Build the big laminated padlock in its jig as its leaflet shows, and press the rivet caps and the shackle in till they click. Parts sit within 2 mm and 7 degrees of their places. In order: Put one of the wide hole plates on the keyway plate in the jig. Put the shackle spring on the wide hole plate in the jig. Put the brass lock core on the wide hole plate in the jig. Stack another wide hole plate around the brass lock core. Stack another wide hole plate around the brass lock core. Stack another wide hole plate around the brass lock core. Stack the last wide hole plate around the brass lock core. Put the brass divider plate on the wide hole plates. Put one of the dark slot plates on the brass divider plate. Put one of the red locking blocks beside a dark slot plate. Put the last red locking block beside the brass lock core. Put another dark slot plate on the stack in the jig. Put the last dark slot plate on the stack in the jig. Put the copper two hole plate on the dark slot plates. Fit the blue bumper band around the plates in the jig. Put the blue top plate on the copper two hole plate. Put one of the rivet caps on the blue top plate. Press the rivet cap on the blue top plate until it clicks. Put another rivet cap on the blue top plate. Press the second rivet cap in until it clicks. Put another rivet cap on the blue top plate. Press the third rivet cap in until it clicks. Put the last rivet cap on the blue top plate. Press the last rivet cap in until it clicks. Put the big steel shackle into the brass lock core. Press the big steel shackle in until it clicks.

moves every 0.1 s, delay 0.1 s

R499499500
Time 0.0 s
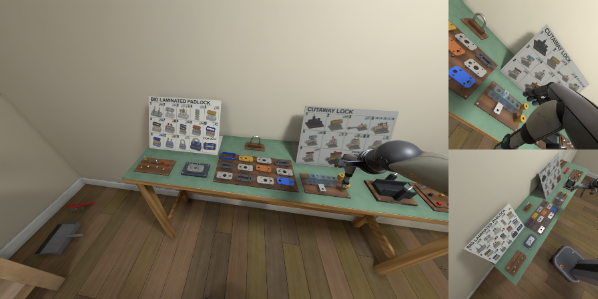C541 R603605331500600500532500595080t513490603i518589604m503590605r489590602e599542236 E520540

B501501504
B505505513
B509511526
B513516539
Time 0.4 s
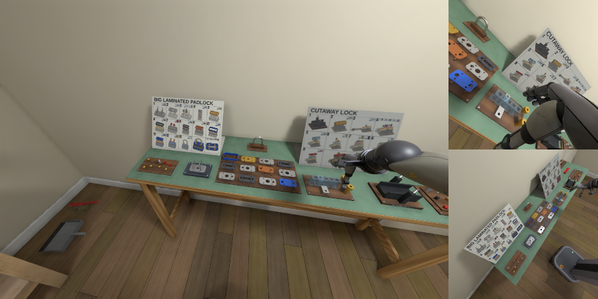C541 R603605332500600500532500595080t513490603i518589604m503590605r489590602e598542238 E520540

B517520551
B520524560
B522528568
B524530573
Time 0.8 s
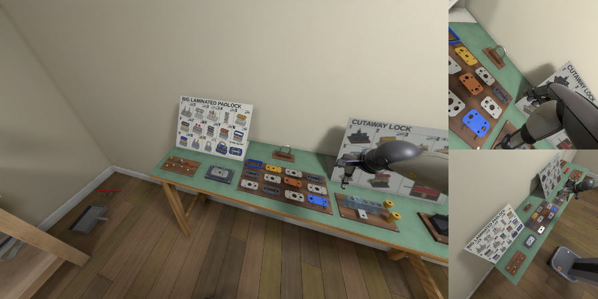C541 R603605331500600500532500595080t513490603i518589604m503590605r489590602e598542237 E520540

B525531576
B525532577
B524531575
B523529570
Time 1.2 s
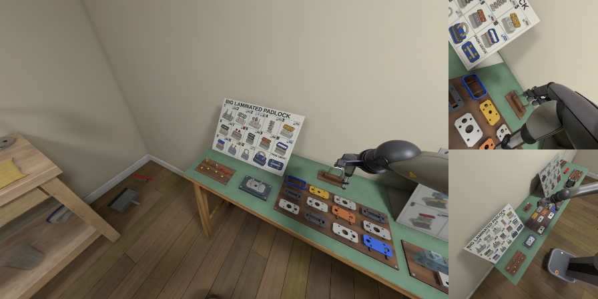C541 R603605331500600500532500595080t513490603i518589604m503590605r489590602e599542236 E520540

B520526563
B518522554
B514517544
B511512532
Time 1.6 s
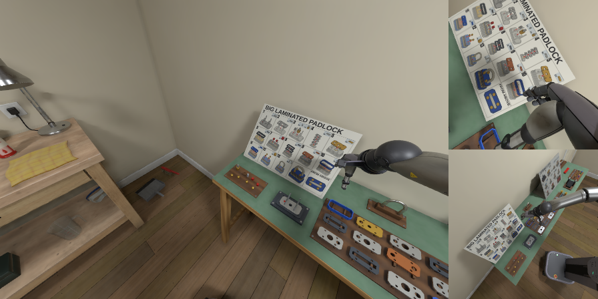C541 R604605331500600500532500595080t513490603i518589604m503590605r489590602e599542235 E520540

B506507518
hold
hold
hold
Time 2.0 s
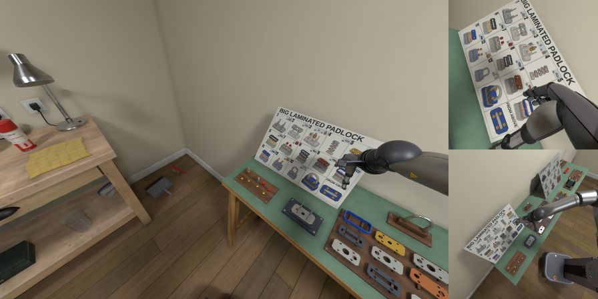C541 R604605331500600500532500595080t513490603i518589604m503590605r489590602e599542236 E520540

hold
hold
hold
hold
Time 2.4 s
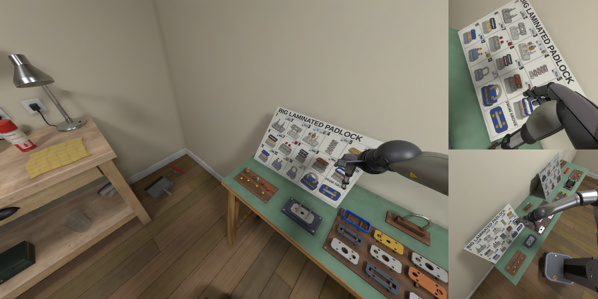C541 R603605331500600500532500595080t513490603i518589604m503590605r489590602e599542236 E520540

hold
hold
Rr500496501
Ri501500500m501500500r500476499
Ri502500500r501449481
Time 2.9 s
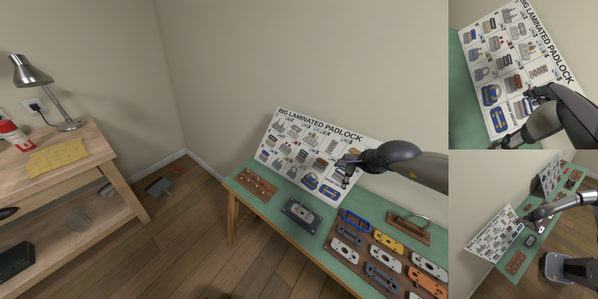C541 R603605331500600500532500595080t513490603i518589604m503590605r489584603e599542236 E520540

Rm502500500r502449459
Rr503469458
Rr502491470
hold
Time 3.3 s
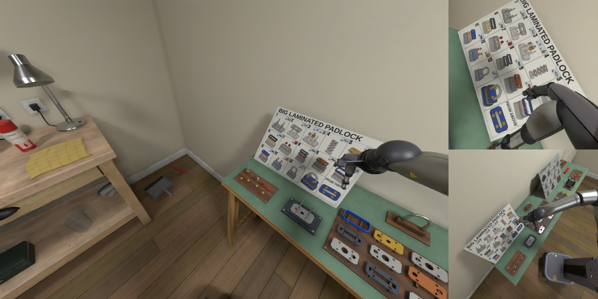C541 R603605331500600500532500595080t513489603i520589604m505590605r492534559e599542236 E520540

Rr500500495
hold
R499498501501500500500
R501496502503501499500
R503493505506501499500
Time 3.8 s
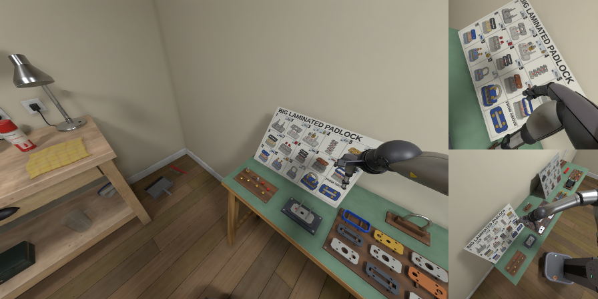C541 R603605331500600500532500595080t513489603i520589604m505590605r492534556e599542236 E520540

R505490507509501498500e504503495
R507486510512502498500e506505493
R509482512515502498500e507506491
R509477514518501499500e507505490
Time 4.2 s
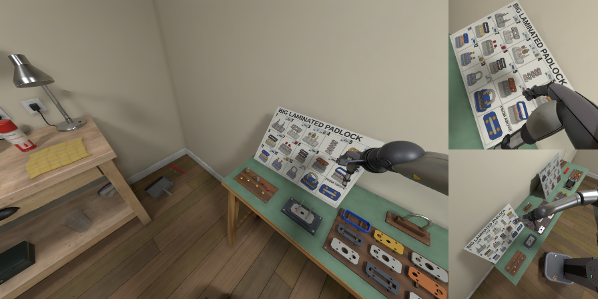C541 R606602334502599510534490594080t513489603i520589604m505590605r492534556e600543234 E520540

R508473515521500499500e507506488
R506468515524499500500e508507486
R504464514526497500500
R500460512527494501500
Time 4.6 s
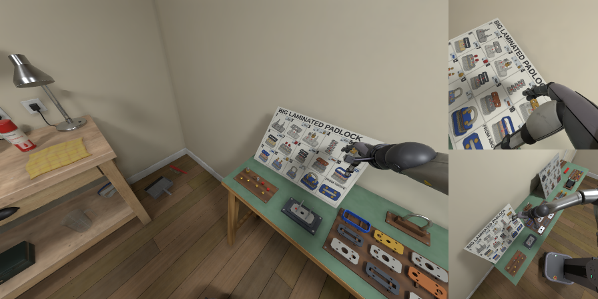C541 R608593340502595532534469589080t513489603i520589604m505590605r492534556e603544230 E520540

R495458509527491502500e510510482
R489457505527488504500e510511481
R484458500526485505500e510513480
R478460494524481505500e511515479
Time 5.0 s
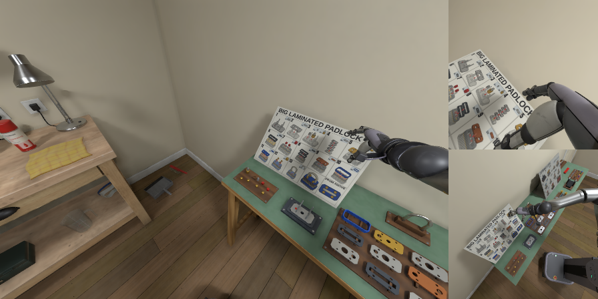C541 R606578344493579561526442577080t513489603i520589604m505590605r492534556e606548225 E520540

R474465487520478505500
R470472480515475505500e510518478
R468480474510474504500e510520478
R467490468505473502500e509521478
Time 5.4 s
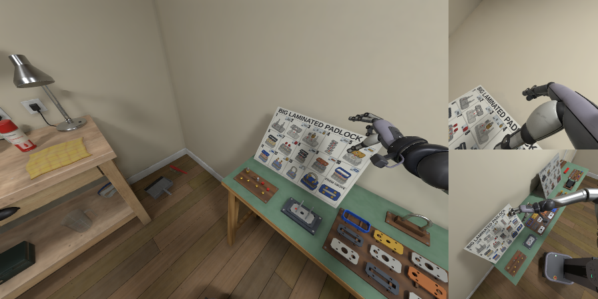C541 R597568339472565571512429569080t513489603i520589604m505590605r492534556e609553218 E520540

R470500464499473501500e508522478
R474511460492475499500e507523479
R481521458486479497500e506523479
R489529457481483494500e506525481
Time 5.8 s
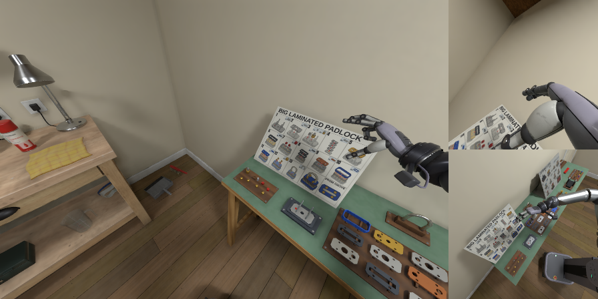C541 R589568328455566560494431572080t513489603i520589604m505590605r492534556e612560211 E520540

R497536458477489492500e505525482
R507541460474495491500e504526482
R517543462472502490500e502523482
R526543464471508489500e502525485
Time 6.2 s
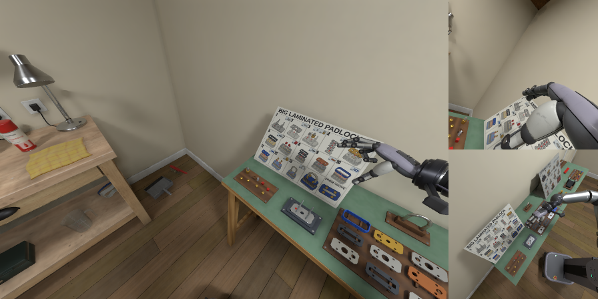C541 R588580314455581537480450584080t513489603i520589604m505590605r492534556e613568206 E520540

R533541466472514488500e501524486
R539539468473520488500
R544535470475525488500
R547529471478529488500
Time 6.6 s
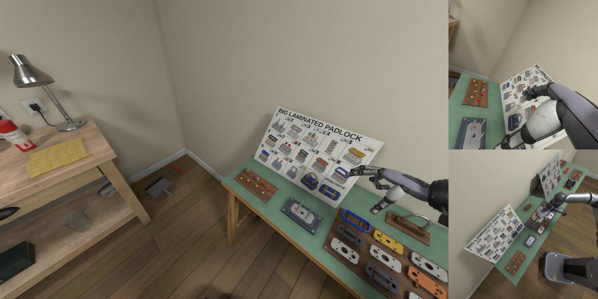C541 R599594303470594516489480597080t513489603i520589604m505590605r492534556e613576201 E520540

R547524473481532488500
R547518474485533489500
R545514475488533490500
R542510476491533491500
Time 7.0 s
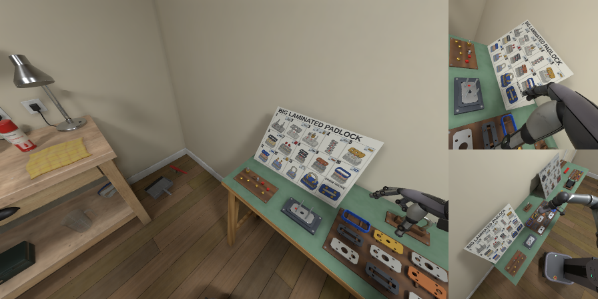C541 R617602293486599503526500597080t513489603i520589604m505590605r492534556e613583198 E520540

R538507478493531491500
R534504480495529492500
R529501482497525493500
R524500484498521494500
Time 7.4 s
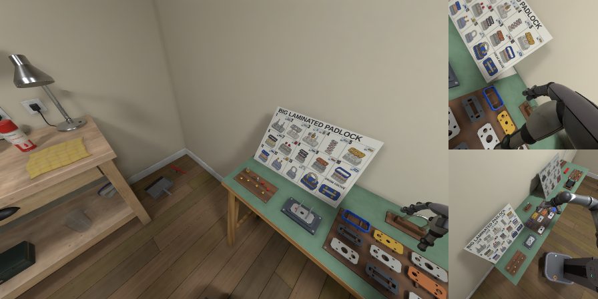C541 R629605286495600500556503583080t513489603i520589604m505590605r492534556e612587196 E520540

R518500487499517495500
R513499490499513496500
R508499494500509498500
hold
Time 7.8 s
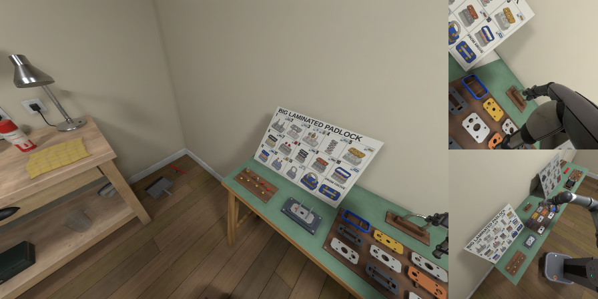C541 R634605283499600500568501573080t513489603i520589604m505590605r492534556e612588196 E520540

R501500499500502499500
hold
hold
hold
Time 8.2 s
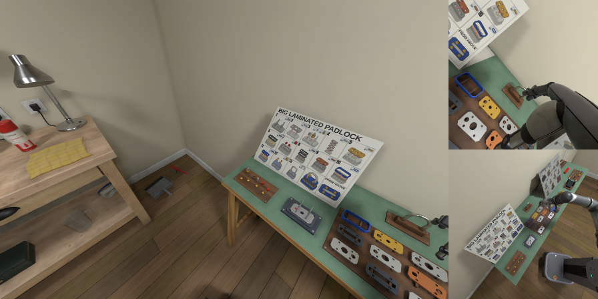C541 R635605282500600500570500571080t513489603i520589604m505590605r492534556e612589196 E520540

hold
hold
hold
R498498501
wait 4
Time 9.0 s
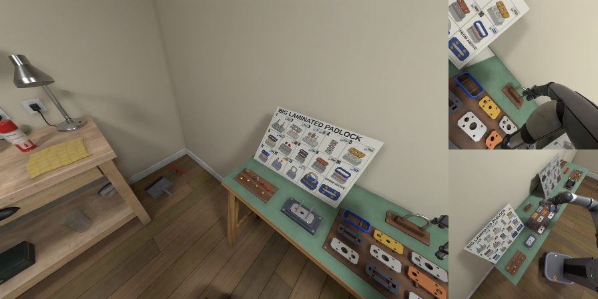C541 R635604283500600500570500571080t513489603i520589604m505590605r492534556e612588196 E520540

R499502500e500506501
R499508500e500513501
R499518500e500521501
R499526500e500527500
R499531500e500531500
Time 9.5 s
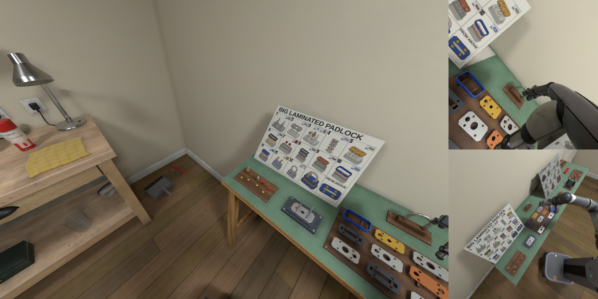C541 R635605282500600500570500571080t513489603i520589604m505590605r492534556e612589196 E520540

R499530500e500531500
R499524501e500526501
hold
hold
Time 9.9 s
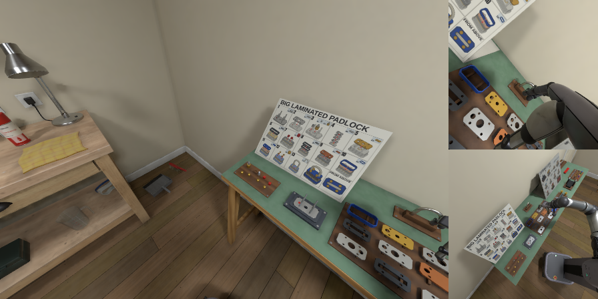C541 R635605282500600500570500571080t513489603i520589604m505590605r492534556e612590196 E520540

hold
hold
hold
R499500500 E492500
E470500
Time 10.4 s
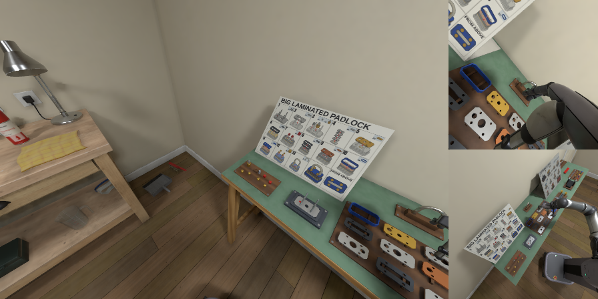C541 R635605283500600500570500572080t513489603i520589604m505590605r492534556e612590196 E520540

E438499
E405499
E380499
E368499
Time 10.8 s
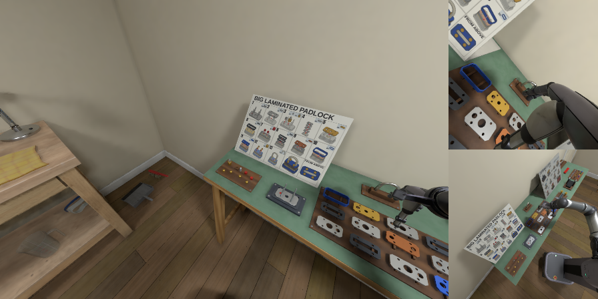C541 R608605322500600500542500591080t513489603i520589604m505590605r492534556e615590233 E500540

E371499
E390499
E421499
hold
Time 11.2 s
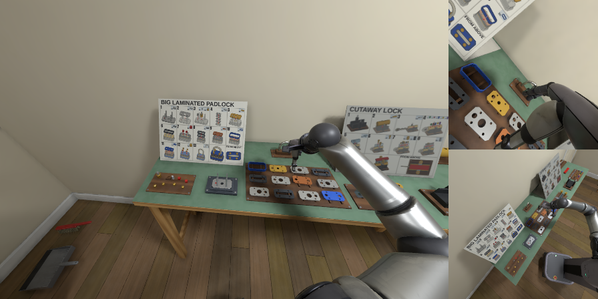C541 R548605359500600500493500600080t513489603i520589604m505590605r492534556e597590284 E472540

hold
hold
hold
hold
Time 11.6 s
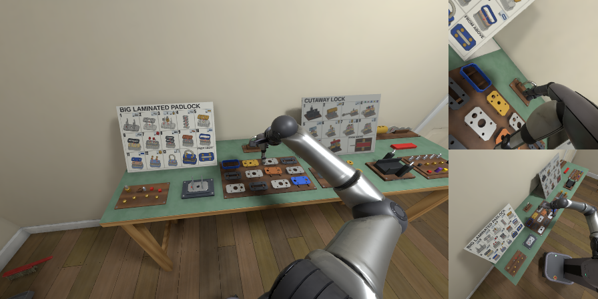C541 R539605361500600500487500599080t513489603i520589604m505590605r492534556e593590290 E468540

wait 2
R499508499t500507501i500490501m500493500
R499518499t500512501i500485501m500488500e503505495
R499531499m500488500e505506492
R500540500t500512500i500490500m500488500e505510490
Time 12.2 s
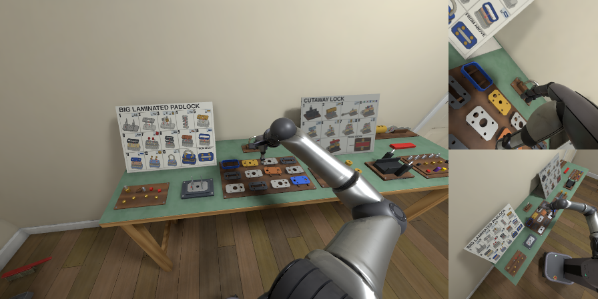C541 R539609361500600500487500599065t513499604i520576605m505579605r492534556e594591289 E468540

R500545500t500505500i500495500m500495500
R500545499t500507500m500495500
R499540499t500505500m500498500
R499532499t500515499i500494500m500494499r500500498
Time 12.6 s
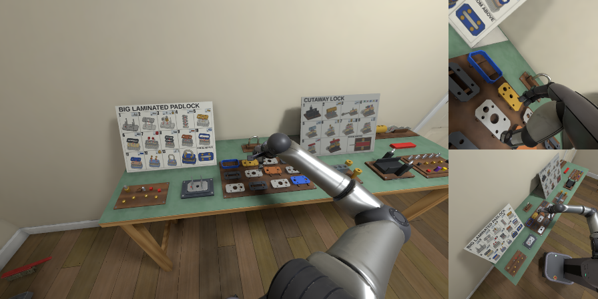C541 R539623361500600500487500599052t513507604i520571605m505573605r492534556e595595286 E468540

R499520499t500504500i500498500m500498500r500500499
Rt500498500i501500500
Ri500503500r500500501
hold
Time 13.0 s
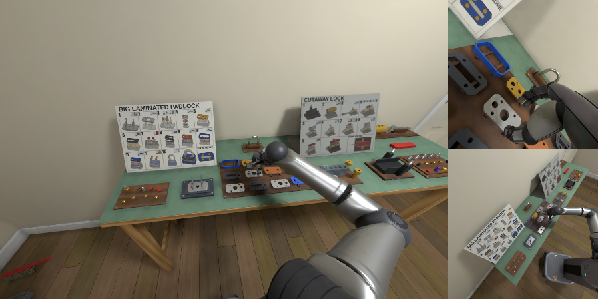C541 R539628361500600500487500599047t513510604i520569605m505570605r492534555e595596285 E468540

hold
hold
R499505499502500500500
R499511498504501500500
R499516498505501500500
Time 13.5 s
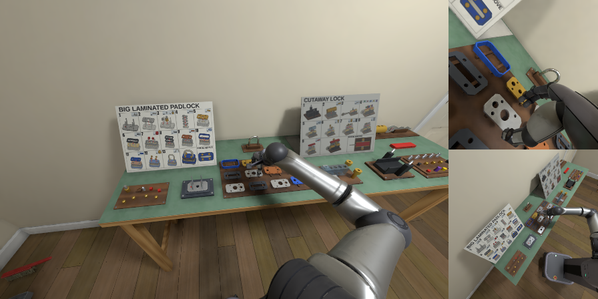C541 R539630361500600502487498599049t513508604i520570605m505571605r492534556e596597284 E468540

R499516498505500501500
R499513499504500500500
R499509499
R499505499501500500500
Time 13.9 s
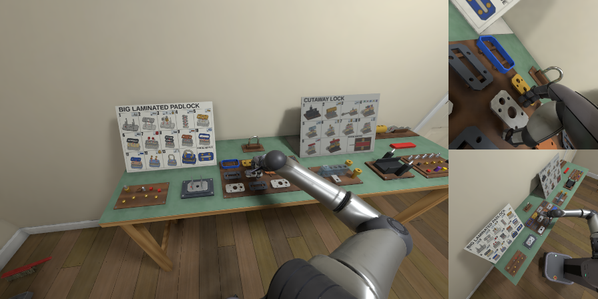C541 R539634361500600506487494599049t513508604i520570605m505571605r492534556e596599282 E468540

hold
R499501500
hold
hold
hold
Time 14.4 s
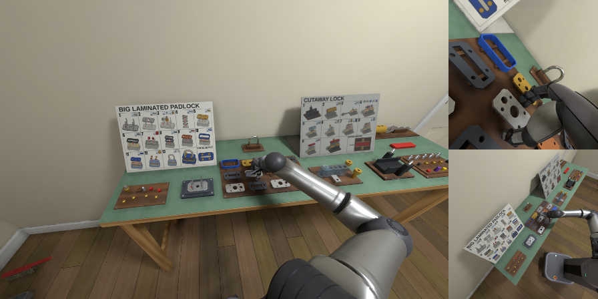C541 R539635361499600506487494599050t513508604i520570605m505571605r492534556e596599282 E468540

hold
R499499500498500500500
R499499500496500500500
R499499500495500499500
R499498500495500499500
R500498500496500499500
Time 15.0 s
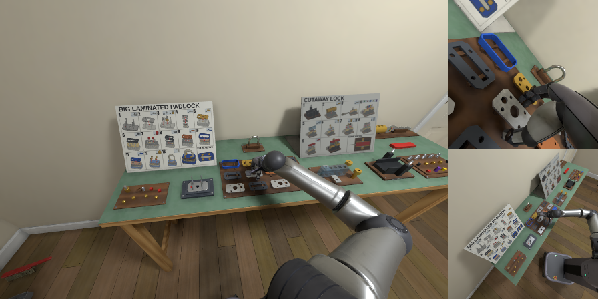C541 R539635361500600502487497599050t513508604i520570605m505571605r492534556e596597283 E468540

hold
hold
R499499500
hold
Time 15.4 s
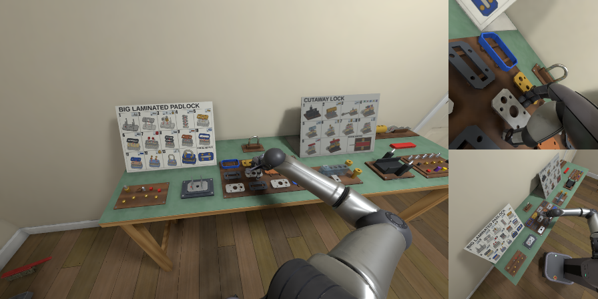C541 R539635361500600500487500599050t513508604i520570605m505571605r492534556e595596284 E468540

Rt500505500i500496500m500496500
Rt500506500i500495500m500495500
Rm500495500
Rt500502500i500499500m500499500
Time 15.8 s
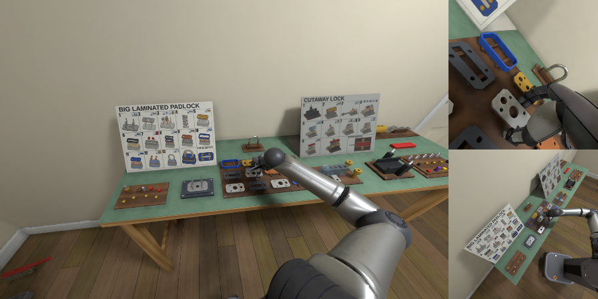C541 R539635361500600500487500599042t513512604i520567605m505567605r492534556e595596284 E468540

Rt500509499i500496499m500496499r500500499
Rt501517497i500492499m500492498r500500497
Rt502523495i499489498m500489497
Rt501515497i499492499m500492498
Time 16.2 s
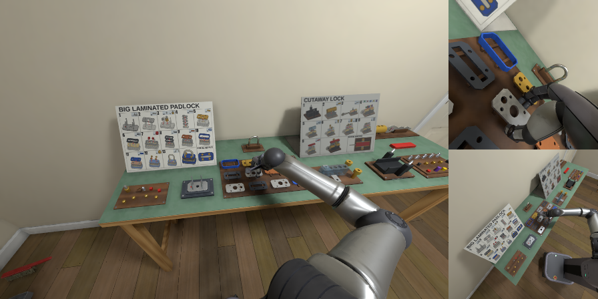C541 R539635361500600500487500599035t513516604i520564605m505565605r492534554e595596284 E468540

R499497499t501517496i499490499m499490498r500500498
R497487499t502521495i499488498m499489497r500500498
R492476498r500500498
R475470493t502522494m500488497r500500498
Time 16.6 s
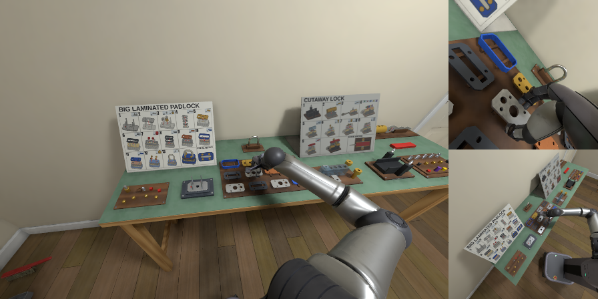C541 R538632361500600500487500599035t513516604i520564605m505564605r492534551e595595285 E468540

R457470487t502523494r500500498
R441473483
R434477481r500501498
R431480480
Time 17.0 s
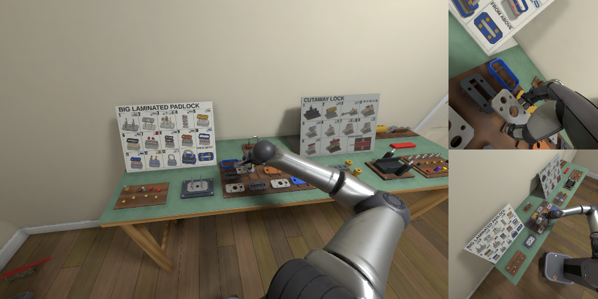C541 R523623357500600500487500599034t513516604i520563605m505563605r492534549e591581293 E468540

R430482478
R429484478
R428487478r500501499
R428493478e437457525
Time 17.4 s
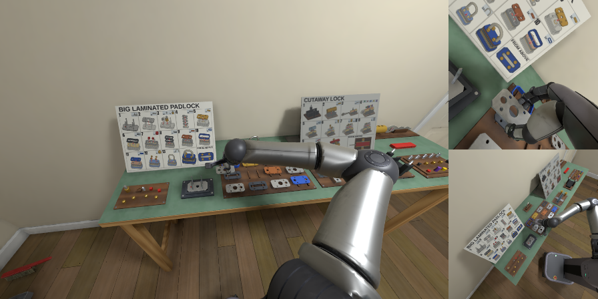C541 R502618350501600500487500599034t513516604i520563605m505563605r492535548e576560303 E468540

R430498478e436468522
R439502480
R452503484
R470503489
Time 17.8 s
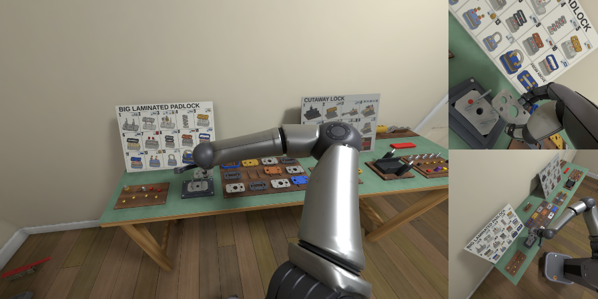C541 R482618344501600500487501599034t513516604i520563605m505563605r492536547e557551309 E468540

R484501494
hold
hold
hold
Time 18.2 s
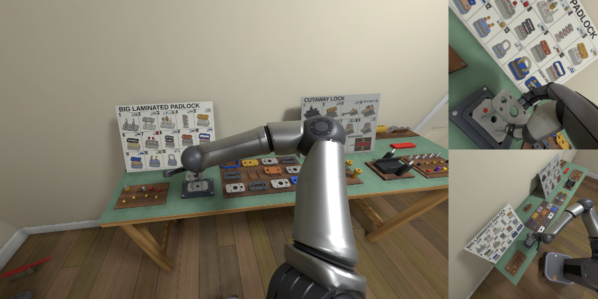C541 R478619342500600500487500599034t513516604i520563605m505563605r492536547e553550310 E468540

hold
R500499499500500501500
R501500498499500503500
R502501497499500504500
R501503497
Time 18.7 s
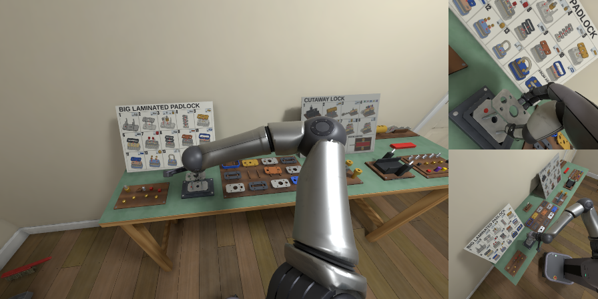C541 R478619342498600499487501599034t513516604i520563605m505563605r492536547e554551310 E468540

R500505498
R500506499
R500507499
R500507499
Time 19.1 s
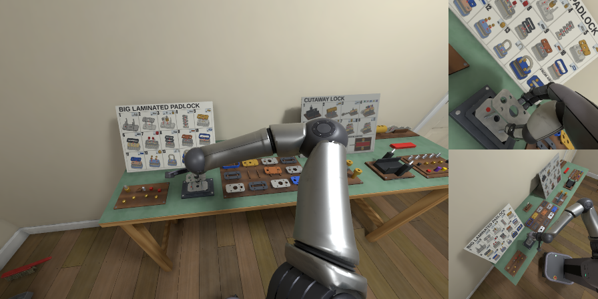C541 R479621342497600499487501599034t513516604i520563605m505563605r492536547e555552310 E468540

R500507499
R499507499
R499507499
R499507499
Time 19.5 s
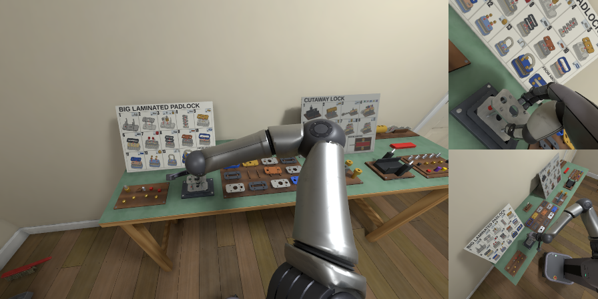C541 R479624342497600498487501599034t513516604i520563605m505563605r492536547e554552310 E468540

R499506499
R499506499
R499506499
R500507499
